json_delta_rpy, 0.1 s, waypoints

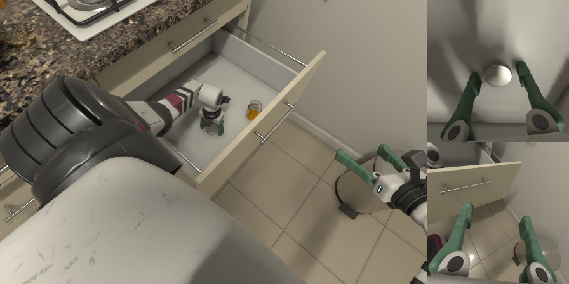R 472 -88 315, 56 66 -50, 76 -64 0, 90. L 411 341 15, 0 0 -100, 28 -96 0, 70. Camera 96 42 757, 33 30 -89, 68 -74 0

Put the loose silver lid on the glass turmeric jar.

{"right": {"position": {"x": 0.3, "y": 0.3, "z": -0.2}}, "left": {"position": {"x": 0.6, "y": 0.5, "z": -0.2}, "grip": 0.60}}
